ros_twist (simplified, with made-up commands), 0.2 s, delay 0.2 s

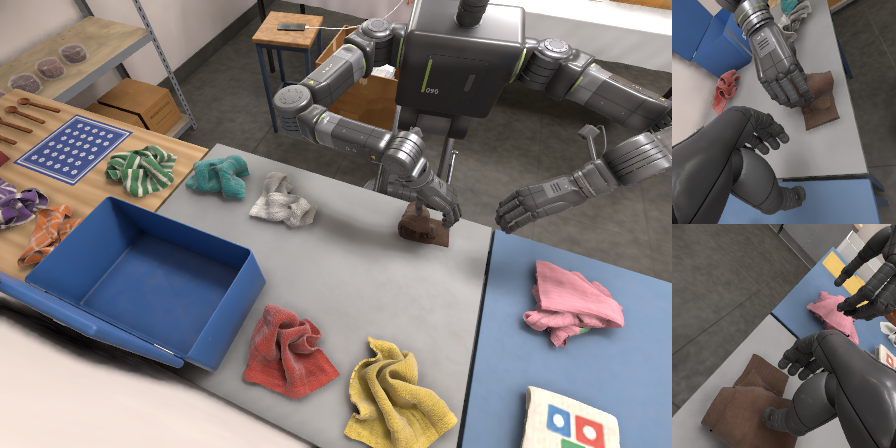R 457 17 857, 0 2 -100, 0 100 2, 49, tips 15 15 125, 21 79 125, 4 79 125, -13 79 122, -27 81 109. L 478 190 927, 0 0 -100, -26 97 0, 55, tips 14 -12 125, 21 -82 125, 4 -82 126, -13 -82 122, -28 -85 109. Base. Camera 964 -108 1514, -53 -14 -84, -25 97 0

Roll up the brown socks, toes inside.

right_twist: {linear: {x: 0.001, y: -0.001, z: 0.005}, angular: {x: 0.00, y: 0.00, z: 0.00}}
right_gripper: {position: 0.049}
right_thumb: {thumb_x: 0.000, thumb_y: 0.000, thumb_z: 0.000}
right_index: {index_x: 0.000, index_y: 0.000, index_z: 0.000}
right_middle: {middle_x: 0.000, middle_y: 0.000, middle_z: 0.000}
right_ring: {ring_x: 0.000, ring_y: 0.000, ring_z: 0.000}
right_little: {little_x: 0.000, little_y: 0.000, little_z: 0.000}
left_twist: {linear: {x: 0.000, y: 0.000, z: 0.000}, angular: {x: 0.00, y: 0.00, z: 0.00}}
left_gripper: {position: 0.055}
left_thumb: {thumb_x: 0.000, thumb_y: 0.000, thumb_z: 0.000}
left_index: {index_x: 0.000, index_y: 0.000, index_z: 0.000}
left_middle: {middle_x: 0.000, middle_y: 0.000, middle_z: 0.000}
left_ring: {ring_x: 0.000, ring_y: 0.000, ring_z: 0.000}
left_little: {little_x: 0.000, little_y: 0.000, little_z: 0.000}
cmd_vel: {linear: {x: 0.000, y: 0.000}, angular: {z: 0.00}}
